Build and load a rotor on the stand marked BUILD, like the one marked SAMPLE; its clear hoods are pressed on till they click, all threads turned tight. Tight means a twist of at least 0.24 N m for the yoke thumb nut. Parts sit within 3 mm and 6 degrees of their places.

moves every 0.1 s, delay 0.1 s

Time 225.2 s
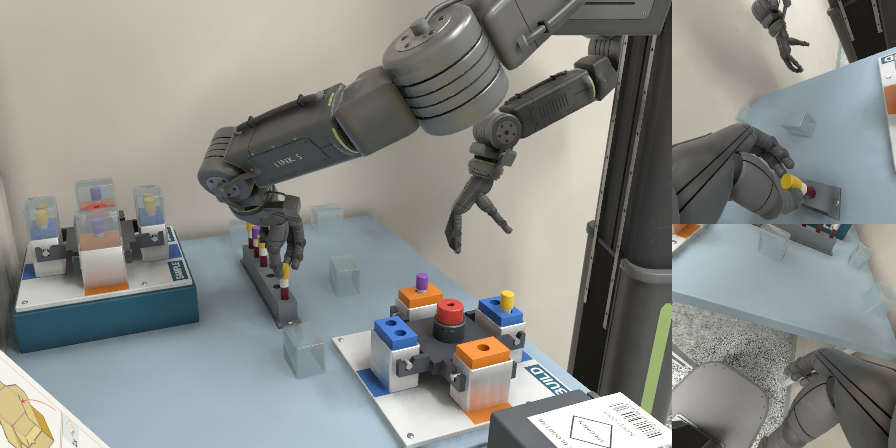C521 R568612522538590478408539500081t513490603i518589604m503590605r489590602l476588586e635529556 L482595456501600500459500409019t513477604i520444605m505446605r492466556l482467550e526519402

Lt500497500i500504500m500504500
Lt500497500i500504500m500505500
Lt500499500i500504500m500505500
Lt500502500i500504500m500499500
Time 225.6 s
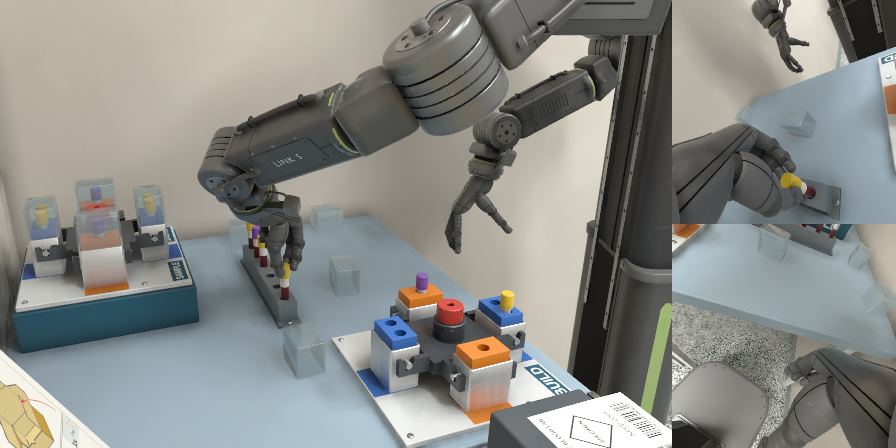C521 R568612522538590478408539500081t513490603i518589604m503590605r489590602l476588586e635529556 L482595456501600500459500409012t513475604i520449605m506450606r492466556l482467550e526519402

Li500504500
Li500504500
Li500505500
Li500505500
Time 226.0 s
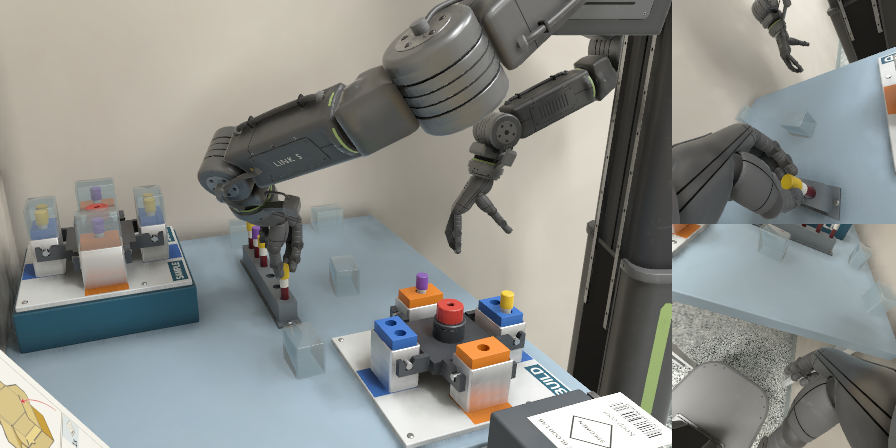C521 R568612522538590478408539500081t513490603i518589604m503590605r489590602l476588586e635529556 L482595456501600500459500409013t513477604i520453605m506449605r492466556l482467550e526519402

Lt500495499i499501499m500503499r500500499
Lt500491498i499501498m500504498r500500497l500500498
hold
L501492500i500503499m499504499
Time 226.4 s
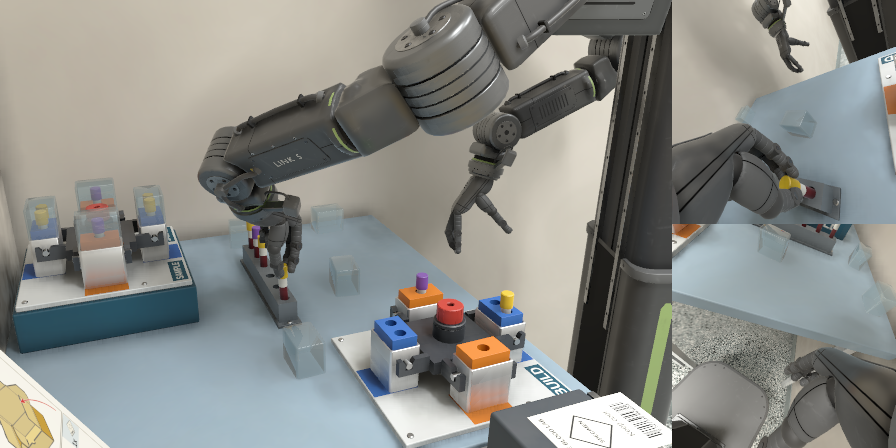C521 R568612522538590478408539500081t513490603i518589604m503590605r489590602l476588586e635529556 L482595456501600500459500409009t513474604i519455605m506450605r492466554l482467549e526519402

L501480500t500493499i499504499m499505499r500500498l501500498
L504466499500502501500t500492498i499505499m499506498r500500498
L509456498500504500500t500491498i499503499r500500498l501500498
L520453494500507500500t501490497i499504499m500507497r500500498l500500498
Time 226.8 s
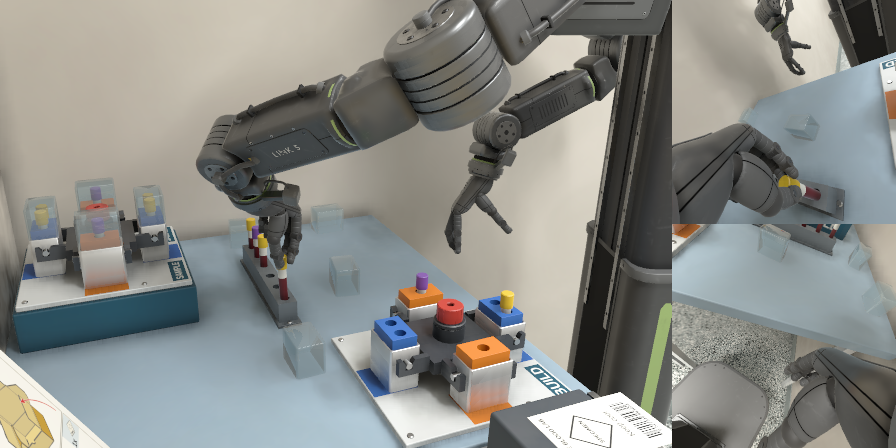C521 R568612522538590478408539500081t513490603i518589604m503590605r489590602l476588586e635529556 L482588456500600500458500409007t513474604i519457605m505451605r492466552l483467547e527516397

L535457489500510500500t501488497r500500498
L550465484500511499500t501487496i499505498m500508496r500500498l500500498e523479461
L560474480500512499500t500487496r500499498l500499498e529480460
L565482478500512499500t500486496i499506498m500510496e533482462
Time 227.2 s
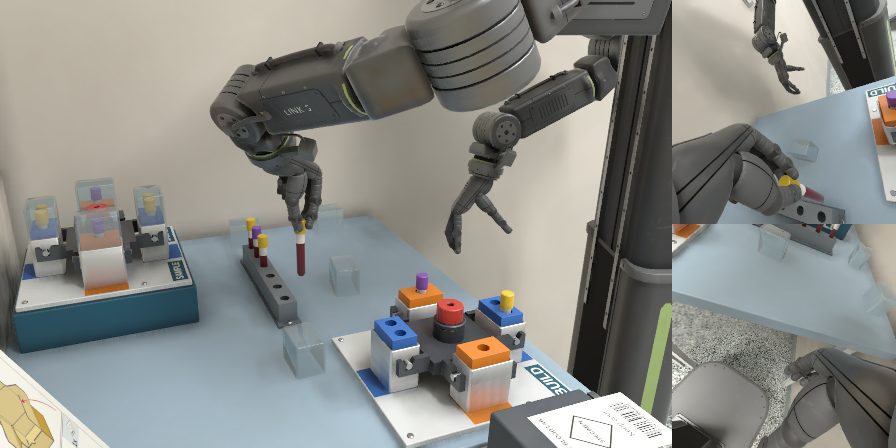C521 R568612522539590478408540500081t513490603i518589604m503590605r489590602l476588586e635529556 L493574452499600500449499414006t513473604i519457605m505451605r492467549l482467544e533509385

L567488478501513499500i499505498e535484465
L568492478501513499500e536485469
L569493479500513499500t500486495i499504498r500499499l500499500e536483471
L568494479500513499500
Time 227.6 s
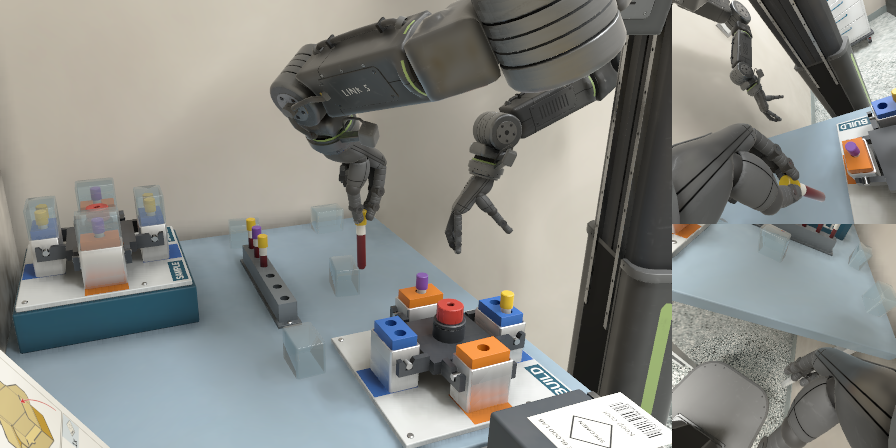C521 R568612522538590478408539500081t513490603i518589604m503590605r489590602l476588586e635529556 L515570444499600500437500422006t513473604i520458604m506451606r492466548l482466543e545503374

L568494478500513499500
L568496478500513498500
L567500479500512498500
L559507482500511499500m499510495r499499499
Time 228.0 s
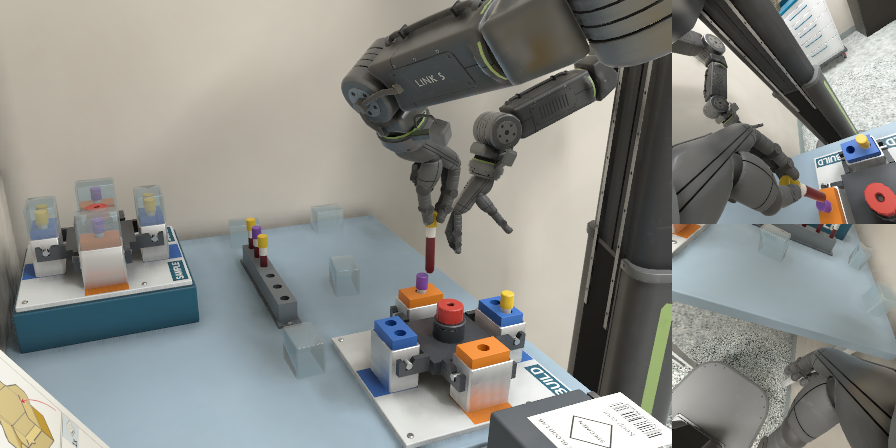C521 R568612522538590478408539500081t513490603i518589604m503590605r489590602l476588586e635529556 L537569437499600500427500432006t513473604i520458604m506451606r492465548l482465543e558497366

L546515486500510499500
L531518491500508499500
L516517495
L507512498
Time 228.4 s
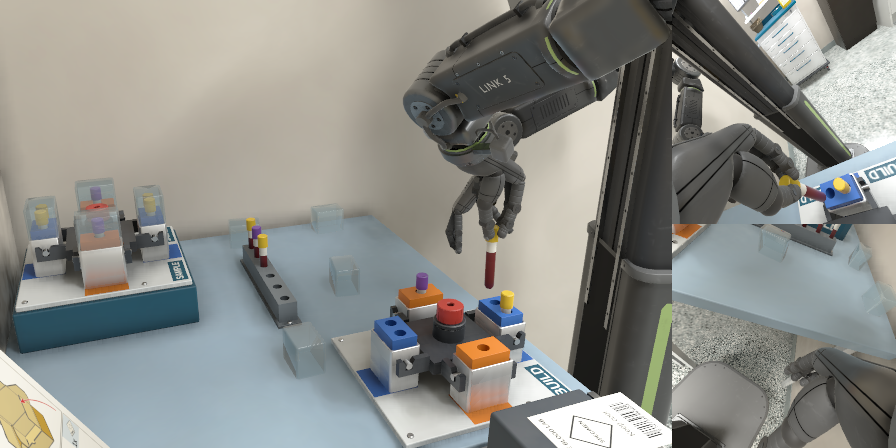C521 R569612522538590478408539500081t513490603i518589604m503590605r489590602l476588586e635529556 L552573432500600500420500440006t513473604i520458604m506451606r491464547l482465543e563495364

Li499503499m498511495
hold
hold
hold
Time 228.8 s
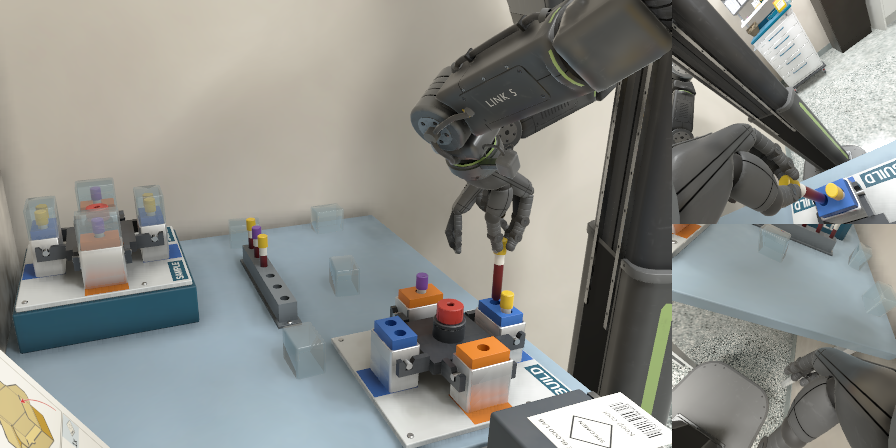C521 R568612522538590478408539500081t513490603i518589604m503590605r489590602l476588586e635529556 L553575432500600500419500441005t513472604i520458605m504451606r491464547l482465543e563496365

hold
hold
L499500502
hold
hold
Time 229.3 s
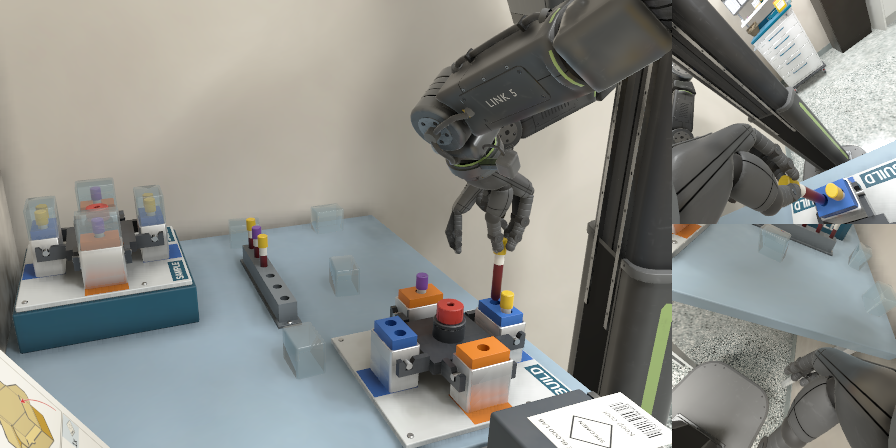C521 R568612522538590478408539500081t513490603i518589604m503590605r489590602l476588586e635529556 L553575432500600500419500441005t513472604i520458605m504451606r491464547l482465543e563496365

hold
hold
L500500499502501499500t499487496i499502499m501511494
L500500497505501499500
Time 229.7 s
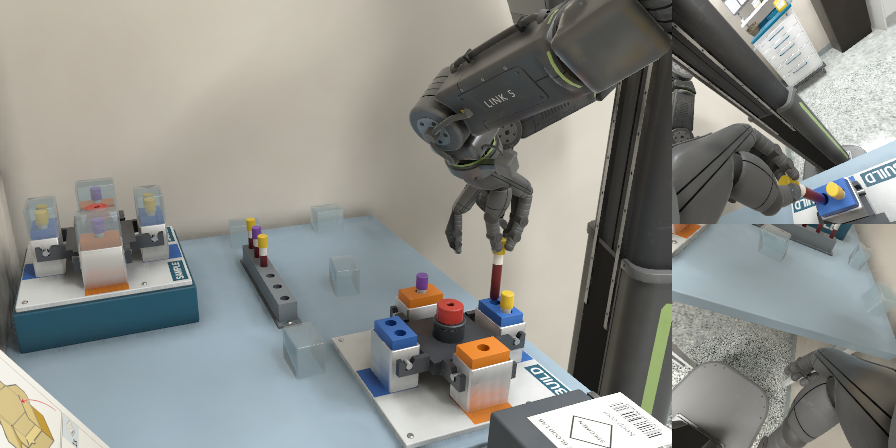C521 R568612522538590478408539500081t513490603i518589604m503590605r489590602l476588586e635529556 L552576432501600501419501441005t513472604i520458605m504451606r491464547l482465543e563496365

L500500497506500499500
L500500498
L500501499503500500500
L500502500
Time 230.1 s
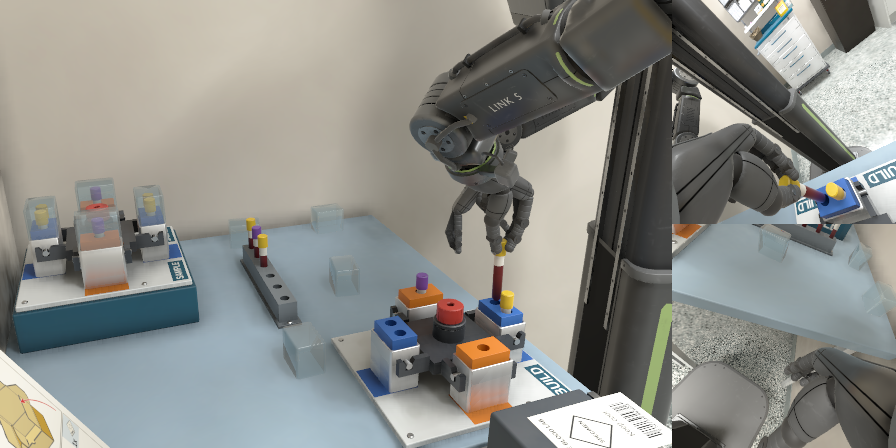C521 R568612522538590478408539500081t513490603i518589604m503590605r489590602l476588586e635529556 L552576431501600506419505441006t512473604i519458604m506451605r491464547l482465543e564495364

L500504500
L501505501
L501506501
L501505501i500501500
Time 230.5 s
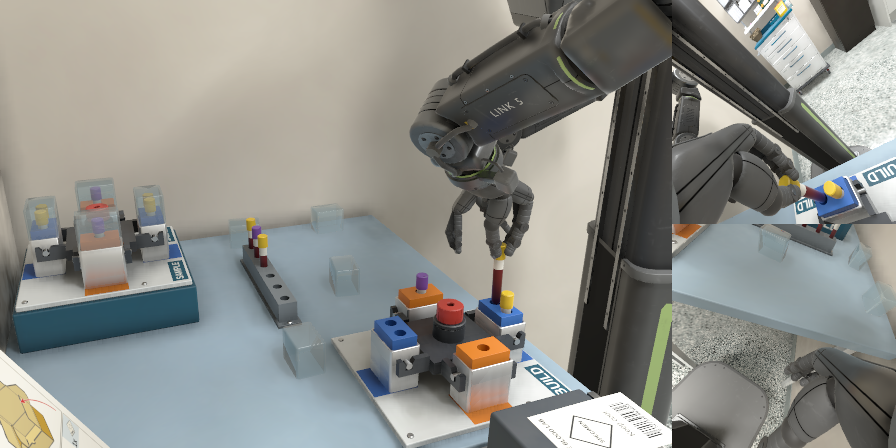C521 R568612522538590478408539500081t513490603i518589604m503590605r489590602l476588586e635529556 L552577431501600507419505442006t512473604i519458604m506451605r491464547l482465543e564496364

L500504501
hold
hold
hold
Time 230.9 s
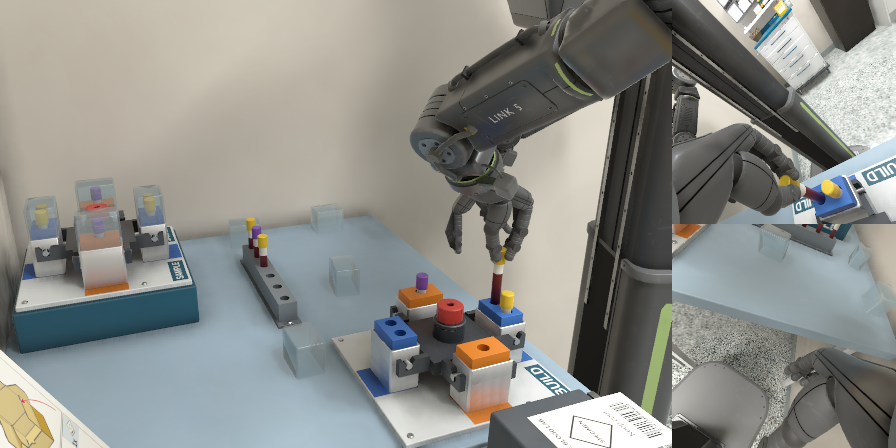C521 R568612522538590478408539500081t513490603i518589604m503590605r489590602l476588586e635529556 L552578431501600507419505442006t512473604i520458605m506451606r491464547l482465543e564496364

L500502501499500501500
L501504501
L501507501499500501500m498512493
L501510501
L500515501
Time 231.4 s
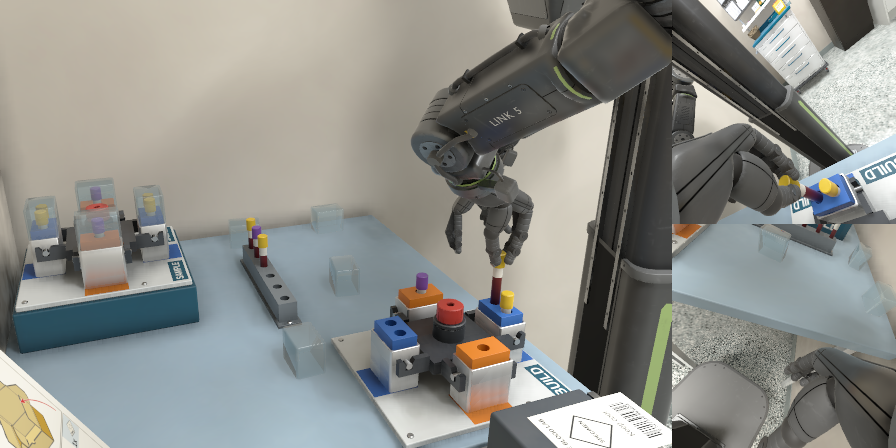C521 R568612522538590478408539500081t513490603i518589604m503590605r489590602l476588586e635529556 L553581431500600506419504442006t512473604i520458605m504451605r491464547l482465543e563498365

L500519500
L500522500t499491497i500499500m501509496
L501523501
L501519501
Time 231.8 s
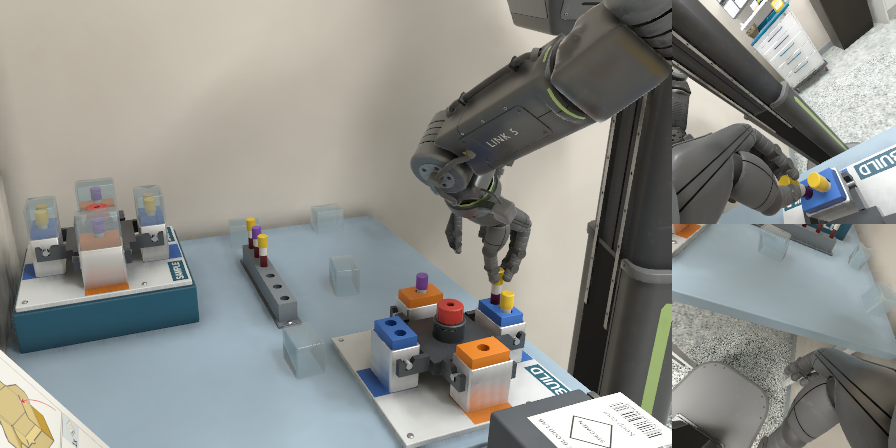C521 R568612522538590478408539500081t513490603i518589604m503590605r489590602l476588586e635529556 L553588431501600506419504442006t512473604i520458605m506451605r491464547l482465543e562501366

L500514501t499490497i500501500
L500508500
hold
hold
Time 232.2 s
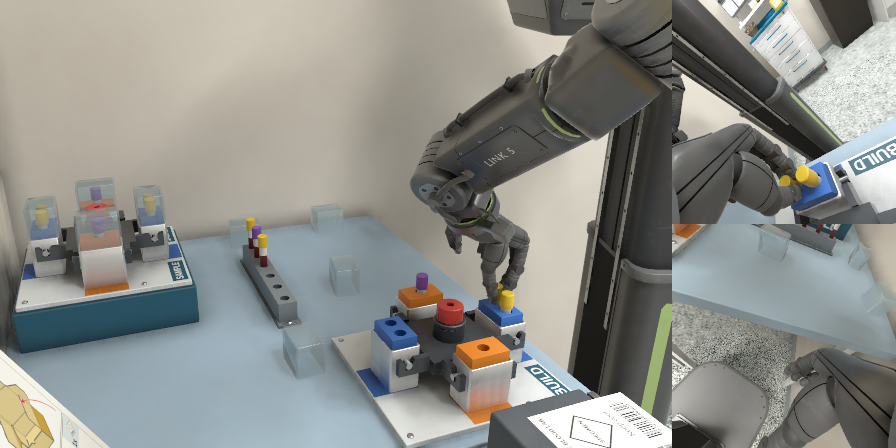C521 R568612522538590478408539500081t513490603i518589604m503590605r489590602l476588586e635529556 L553591431500600506419504442006t512473604i520458605m506451605r491464547l482465543e561504367

hold
L500500501t500494499m499505498
L500499501t501500500m500501500
Lt500501500i500499500m500499500
L500497501t500501500i500498500m500498500
L499489501500498500500t500502500i500497500m500498500
L497480503500495500500t500503499i500496500m500497499
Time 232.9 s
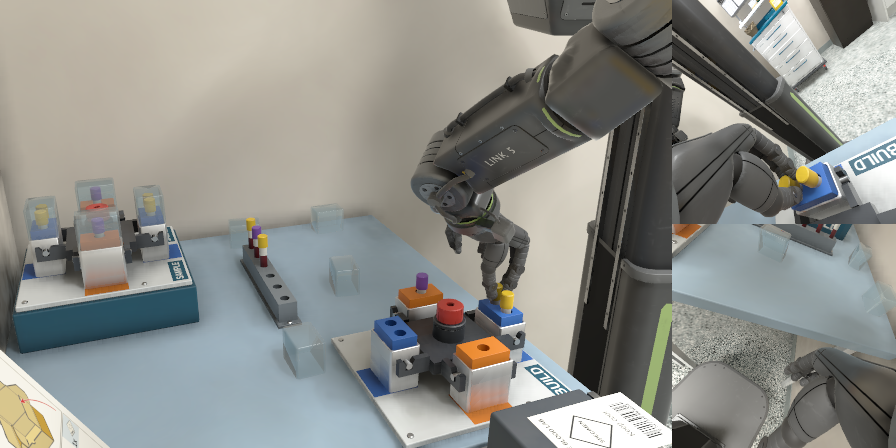C521 R568612522538590478408539500081t513490603i518589604m503590605r489590602l476588586e635529556 L553591431500600506419504442010t513475605i520457605m506449606r491464547l482465543e561503367

L489477508499488500500t500508500i500486501m500492500r500501503l500500501
L480480514499482499500t500509500i500483501m500490500l501502503
L473486518499478499500t500505500r501502504l500502504e493497501
L468491521500477499500t500501500m499497500r500501505l500501502
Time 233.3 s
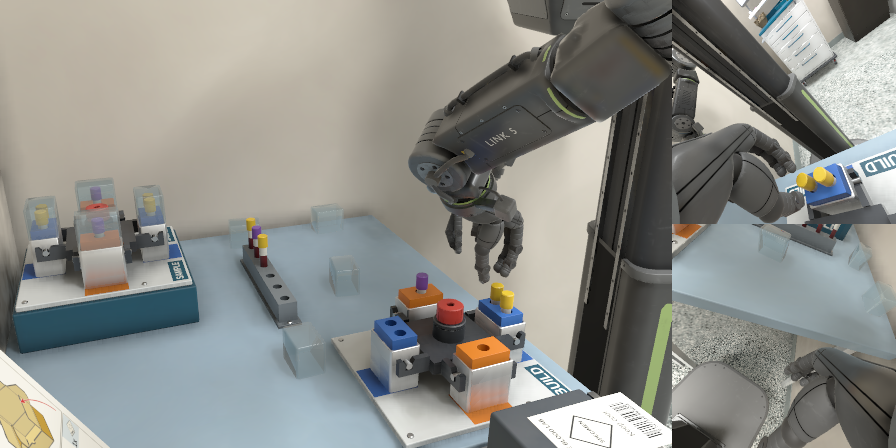C521 R568612522538590478408539500081t513490603i518589604m503590605r489590602l476588586e635529556 L548584434500600505428503431029t512483604i520443606m506440606r491465550l482466545e562500366

L466496523500476500500r500500503l500500501
L466498523500476500500r500499503l501500501
L466499523500476500500r500500502
L466499523500476499500l500500501
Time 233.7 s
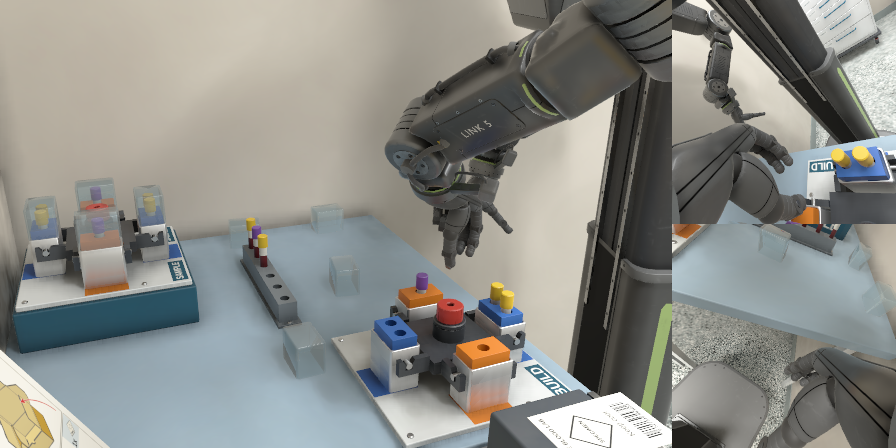C521 R568612522538590478408539500081t513490603i518589604m503590605r489590602l476588586e635529556 L537583441499600504449503414032t513483604i520439606m505438606r492466554l482467547e558502368

L466500523500475500500l500500501
L466500523500475500500r500500501l500500501
L466500523500476500500l500500501
L466499523500476500500l500500501
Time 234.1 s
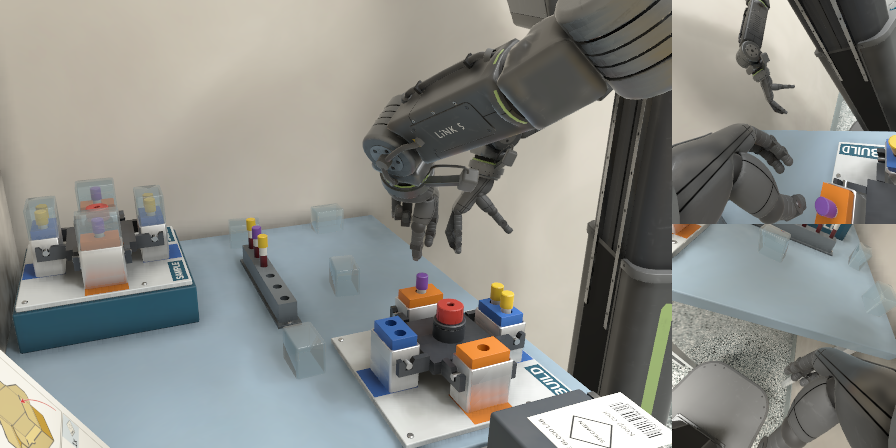C521 R568612522538590478408539500081t513490603i518589604m503590605r489590602l476588586e635529556 L526583448499600504476504403032t513483604i520439606m505439606r492466555l482467548e554506371

L466499523500476500500l500500501
L467499523500476500500
L466500523500476500500
L467500523500476500500
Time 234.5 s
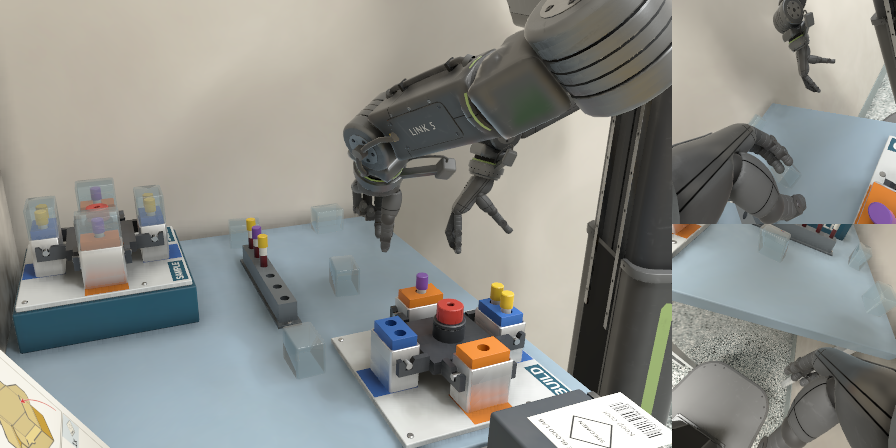C521 R568612522538590478408539500081t513490603i518589604m503590605r489590602l476588586e635529556 L514583456499600503503503400032t513483604i520439606m505439606r492466556l482467549e549511375

L467500523499476500500
L466499523499475500500
L466499522499475500500e487517520
L466500522499475500500
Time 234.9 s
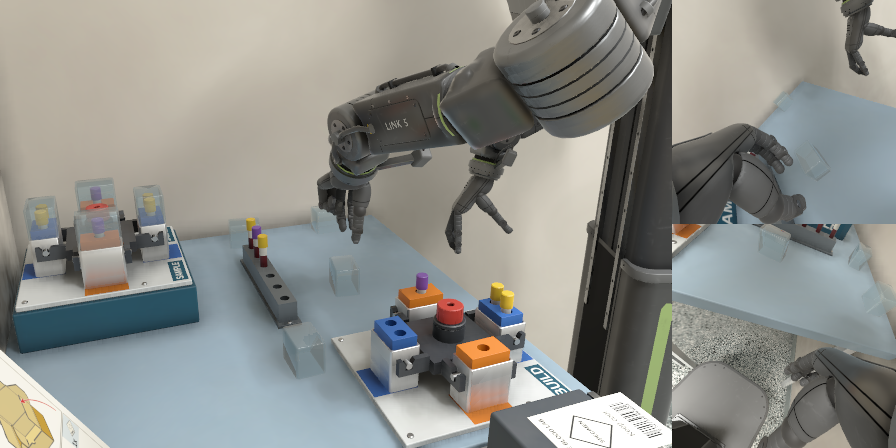C521 R568612522538590478408539500081t513490603i518589604m503590605r489590602l476588586e635529556 L503583463499600502530502405032t513483604i520439606m505439606r492466556l482467549e545516381

L466500522500476500500
L466500522500476500500
L466500523499475500500
L467500523499475500500
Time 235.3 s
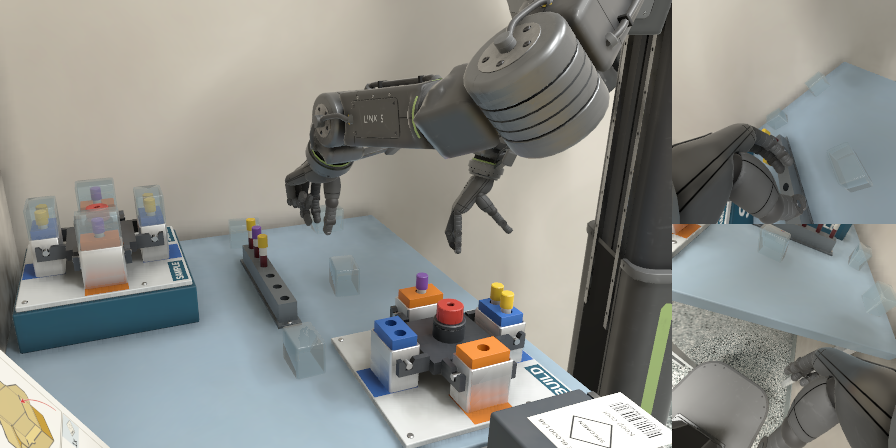C521 R568612522538590478408539500081t513490603i518589604m503590605r489590602l476588586e635529556 L491583470500600502555502417032t513483604i520439606m505439606r492466556l482467549e541523390

L467500522499475500500
L467501522499476500500
L467503521499476500500
L469506521499477500500
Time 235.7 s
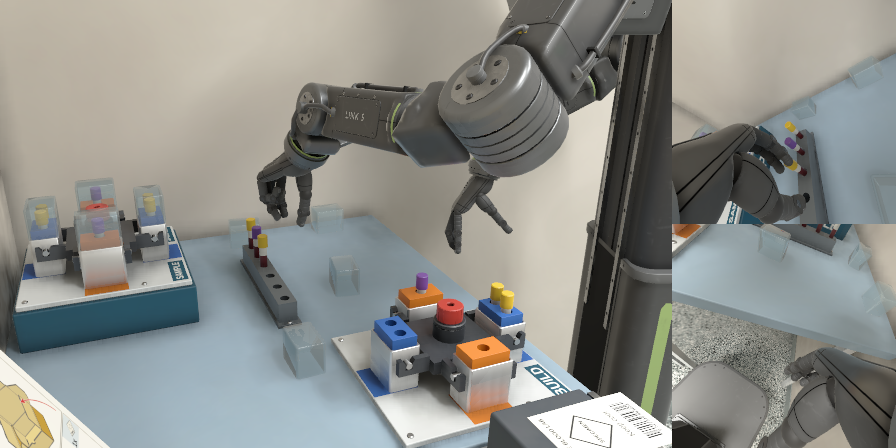C521 R568612522538590478408539500081t513490603i518589604m503590605r489590602l476588586e635529556 L480583478500600501576501436032t513483604i520439606m505439606r492466556l482467549e538530401

L475509517499480500500
L482511513499483500500
L490511507499488501500
L495509503499492501500
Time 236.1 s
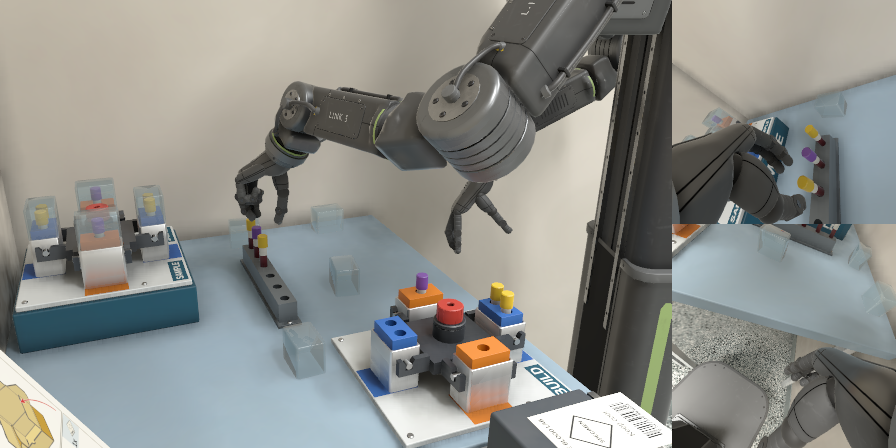C521 R568612522538590478408539500081t513490603i518589604m503590605r489590602l476588586e635529556 L471586483501600501589500454032t513483604i520439606m505439606r492466556l482467549e536535412

hold
hold
hold
hold
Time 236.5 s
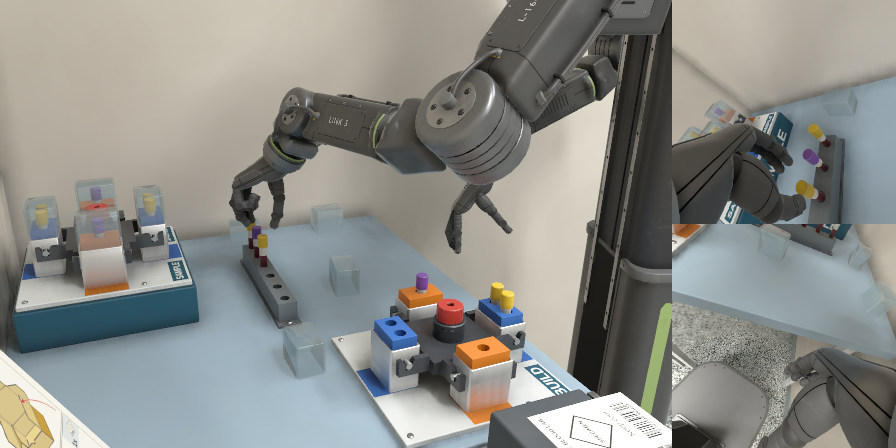C521 R568612522538590478408539500081t513490603i518589604m503590605r489590602l476588586e635529556 L470588484500600500591500459032t513483604i520439606m505439606r492466556l482467549e536535413

hold
hold
L502499499
hold
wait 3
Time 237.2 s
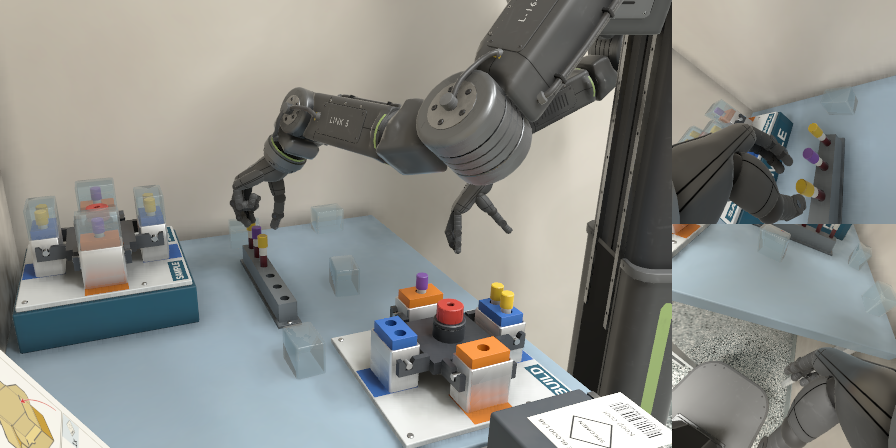C521 R568612522538590478408539500081t513490603i518589604m503590605r489590602l476588586e635529556 L471588484500600500591500459032t513483604i520439606m505439606r492466556l482467549e536536413

L501506500t500498500i500502500m500502500
L500512500t501493499i500505499m500504499r500500499
L500517500t500498500i500502500m500501500r500501500
L500517500
L501514500m500499500
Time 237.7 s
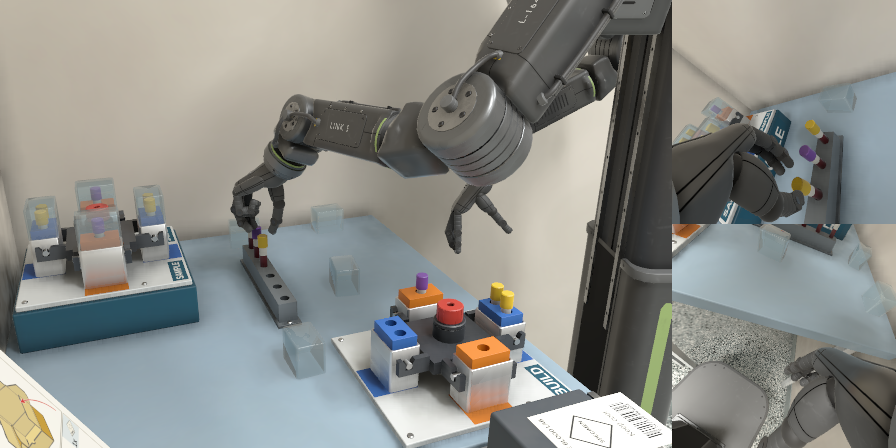C521 R568612522538590478408539500081t513490603i518589604m503590605r489590602l476588586e635529556 L471592484500600500591500459025t513479604i520442605m505441605r492466555l482467549e537537415

L501509500i500499500
L501505500t500501500r500499500
hold
hold
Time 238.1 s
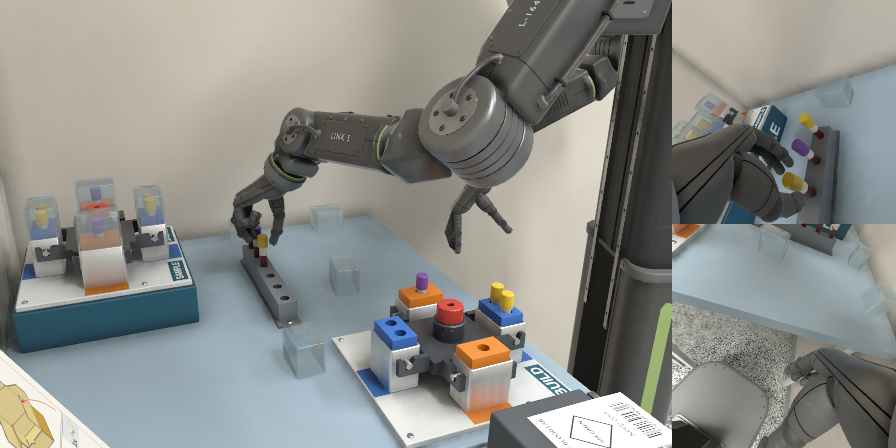C521 R568612522538590478408539500081t513490603i518589604m503590605r489590602l476588586e635529556 L471595484500600500591500459028t513481604i520441605m505440605r492466556l482467549e538537415

hold
Lt500498500i500503500m500502500
Lt500495500i500506500m500505500
hold
Lt500496500i500506500m500505500
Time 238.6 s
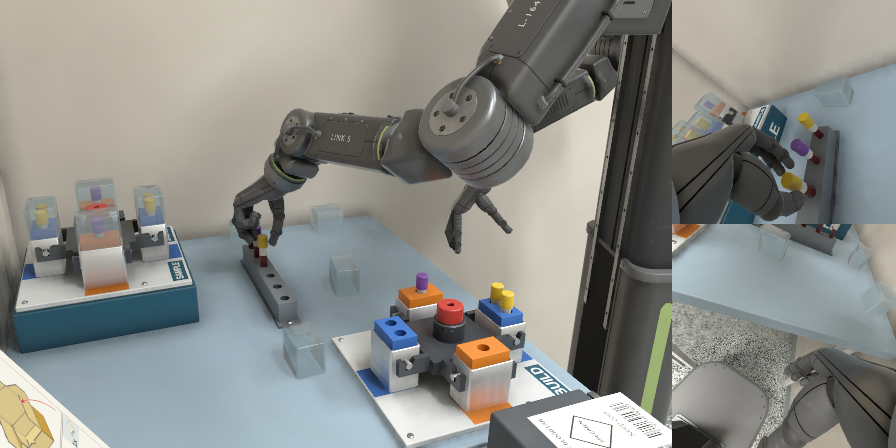C521 R568612522538590478408539500081t513490603i518589604m503590605r489590602l476588586e635529556 L471595484500600500591500459020t513477604i520445606m505444605r492466556l482467550e538537415

Lt500497500i500506500m500505500
Lt500497500i500506500m500505500
Lt500496500i500506500m500505500
Lt500496500i500506499m500505500
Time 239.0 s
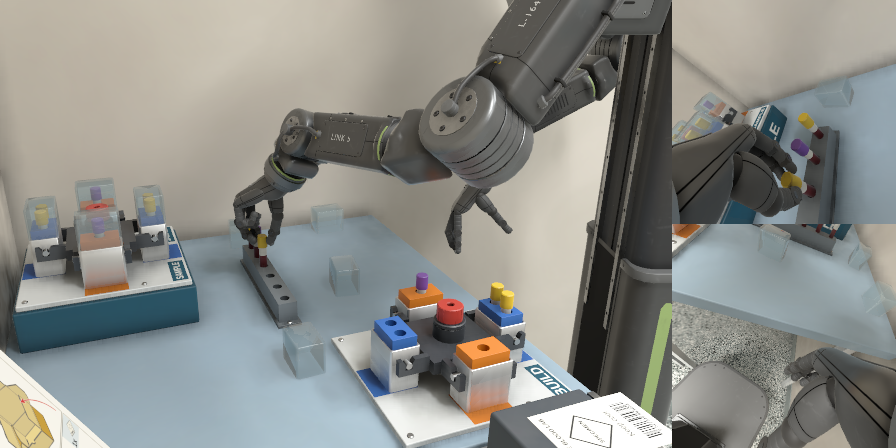C521 R568612522538590478408539500081t513490603i518589604m503590605r489590602l476588586e635529556 L471595484500600500591500459012t513475605i520451606m505450605r492466556l482467550e538537415

Lt500501500i500501499m500505500
Lt500495499i499503499m500501499
Lt501488496i499505498m500502497r500500498l501500499
Lt501486496i499506498m500502498l501500498
